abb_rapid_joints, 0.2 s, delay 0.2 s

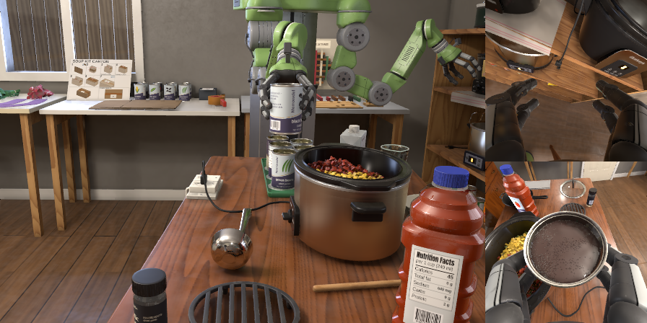R joints 17 21 60 44 144 90 -106, 730 -440 282, 67 -38 -64, -50 -87 0, 59, tips 19 -37 146, 18 37 146, -18 41 146, -18 -40 146. L joints 69 -13 70 96 136 138 -118, 283 625 303, 37 60 -70, 92 -17 35, 91, tips 18 54 146, 18 -53 147, -18 -54 147, -18 54 146. Torso joints 624. Base. Camera 1659 -939 444, -89 37 -26, 39 92 1
T_ROB_R: MoveAbsJ [17.1,20.5,60.0,44.4,143.6,90.4,-105.9], vmax, fine, tool0;
T_ROB_R: g_MoveTo 58.6;
T_ROB_R: Set_thumb [18.7,-37.4,146.2];
T_ROB_R: Set_index [18.4,37.2,146.4];
T_ROB_R: Set_middle [-18.4,40.8,146.3];
T_ROB_R: Set_ring [-18.4,-40.3,146.3];
T_ROB_L: MoveAbsJ [69.3,-12.8,70.1,95.6,136.1,137.7,-118.3], vmax, fine, tool0;
T_ROB_L: g_MoveTo 90.6;
T_ROB_L: Set_thumb [18.1,53.7,146.4];
T_ROB_L: Set_index [18.4,-52.9,146.6];
T_ROB_L: Set_middle [-18.4,-53.8,146.5];
T_ROB_L: Set_ring [-18.4,53.5,146.3];
Set_torso [624.1];
Set_base [0.0,0.0,0.0];

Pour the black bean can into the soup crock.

T_ROB_R: MoveAbsJ [17.2,19.9,60.8,44.9,143.1,91.0,-106.2], vmax, fine, tool0;
T_ROB_R: g_MoveTo 43.8;
T_ROB_R: Set_thumb [18.6,-20.9,143.1];
T_ROB_R: Set_index [18.4,11.3,140.3];
T_ROB_R: Set_middle [-18.4,14.7,141.2];
T_ROB_R: Set_ring [-18.4,-14.3,141.1];
T_ROB_L: MoveAbsJ [70.0,-13.0,70.2,95.8,136.5,138.0,-118.6], vmax, fine, tool0;
Set_base [-41.5,-15.5,3.2];
